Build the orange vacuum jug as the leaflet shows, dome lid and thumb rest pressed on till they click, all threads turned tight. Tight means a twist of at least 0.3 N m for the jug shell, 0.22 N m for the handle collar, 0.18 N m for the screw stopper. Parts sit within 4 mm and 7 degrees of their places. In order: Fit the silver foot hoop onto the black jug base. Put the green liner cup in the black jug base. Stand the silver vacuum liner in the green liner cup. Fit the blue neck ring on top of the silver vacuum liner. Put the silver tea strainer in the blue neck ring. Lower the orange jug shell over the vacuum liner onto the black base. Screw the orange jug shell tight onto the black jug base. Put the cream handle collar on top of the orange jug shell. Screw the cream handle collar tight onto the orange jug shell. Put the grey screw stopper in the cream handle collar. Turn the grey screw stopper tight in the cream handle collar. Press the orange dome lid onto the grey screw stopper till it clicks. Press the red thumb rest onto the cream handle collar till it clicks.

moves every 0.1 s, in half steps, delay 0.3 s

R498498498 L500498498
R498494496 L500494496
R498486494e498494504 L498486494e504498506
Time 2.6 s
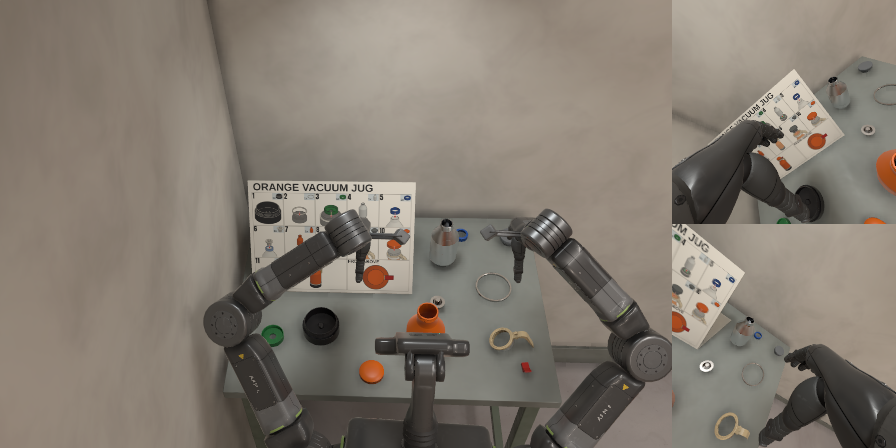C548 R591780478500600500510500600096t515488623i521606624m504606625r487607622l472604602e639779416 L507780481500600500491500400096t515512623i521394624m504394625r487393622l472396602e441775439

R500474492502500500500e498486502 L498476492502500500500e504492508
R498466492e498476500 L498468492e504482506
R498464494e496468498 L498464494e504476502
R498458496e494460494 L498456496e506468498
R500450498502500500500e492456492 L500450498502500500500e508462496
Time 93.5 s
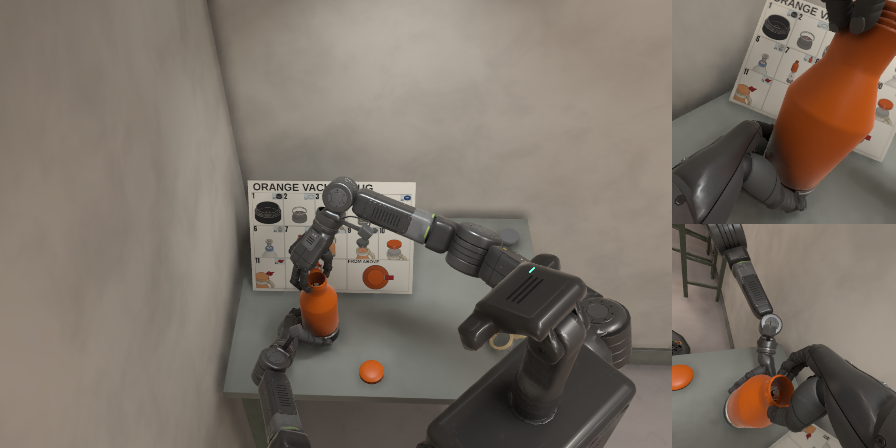C548 R480799480502600498424500436040t515515625i523571625m506570625r490543556l478542551e565762468 L479846479571559538547500412085t516502625i524402626m506402625r490457556l478458551e476797366

R500502500500556498500t500526494i498486496m500488496
R502502502500586498500t502525495
R504502504500598500500t505524496i498488497m500488496
R502502504500600502500t507524496
R502502502500600500500t507524496m500489496
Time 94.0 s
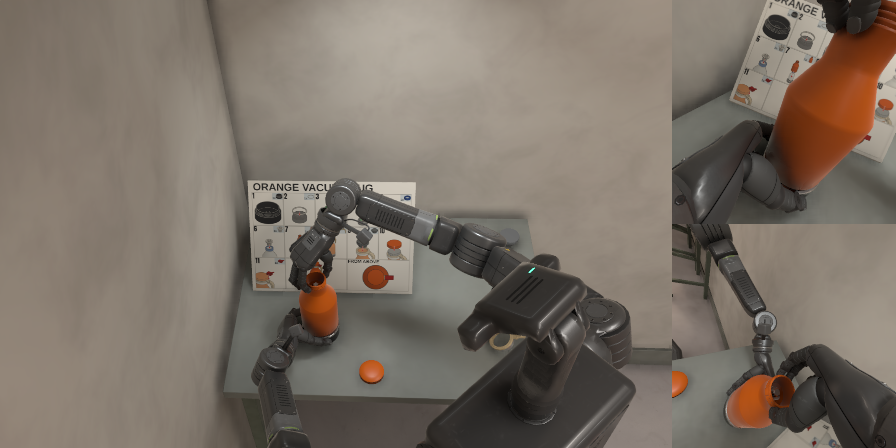C548 R480799480502600498417500444040t512515624i524570625m506571626r490543556l478542551e569765470 L479845479571559538547500412085t516502625i524401626m506402625r490457556l478458551e476797366

R502502502500602500500t508524496
R502502502502600500500
R504502502502602500500
R504502502500602500500
R504502502500602500500t507523496i497489497m499490497
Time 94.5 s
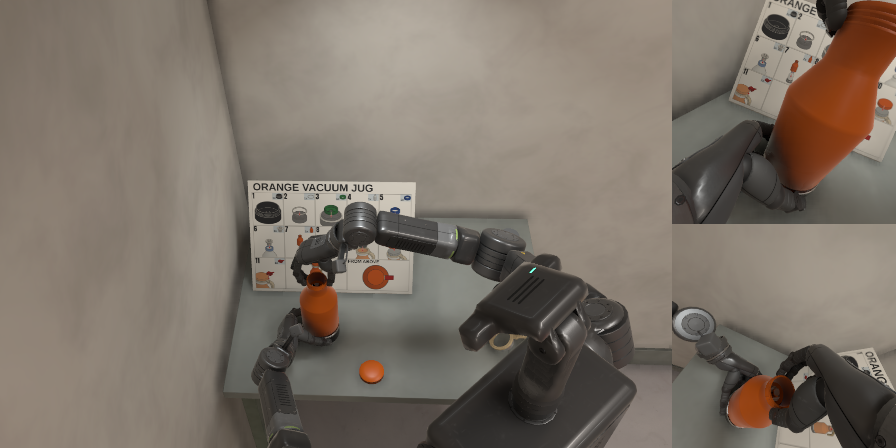C548 R480799481500600496404501526041t512514624i525569625m507571625r490543556l478542551e579771471 L479845479571559538547500412085t515502625i524402626m506402625r490457556l478458551e476796367

R504502502502602498500
R504502500502582498500
R504502498502546498500t508524496
hold
Rt509524496m499490497
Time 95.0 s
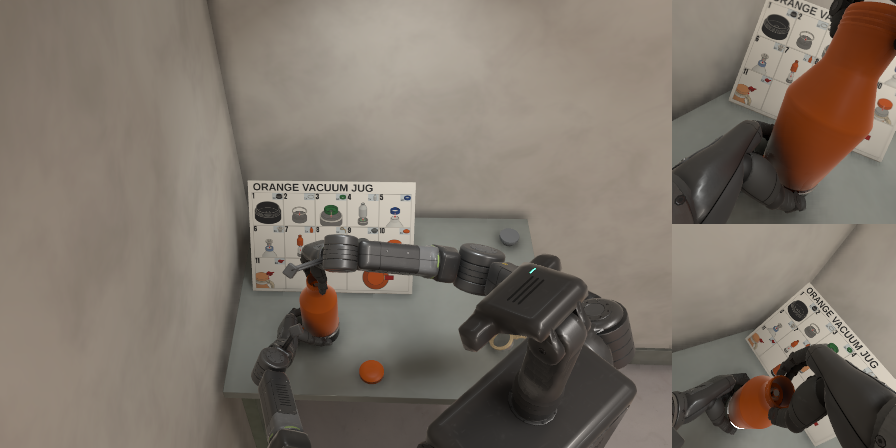C548 R481800481496600498469501595041t513514624i524569625m507570625r490543556l478542551e566774464 L479845479572559538547500412085t515502625i524402626m506402625r490457556l478458551e476796367

Rt510524496
R502498500500500500500
hold
Lt503470500i498513502m501518500
hold
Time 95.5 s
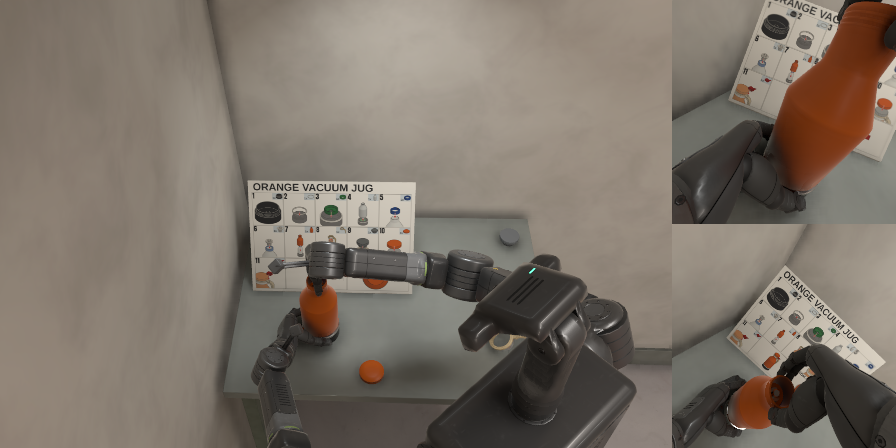C548 R481800481496600500488500599041t514514624i523570625m506570625r490543556l478542551e562773461 L479845478572559538547500412085t514502625i524402626m506402625r490457556l478458551e476796367

R502496498500500500500
Rt505524496m500491497
hold
hold
R500500500500504500500t503518497i499491498m500494498
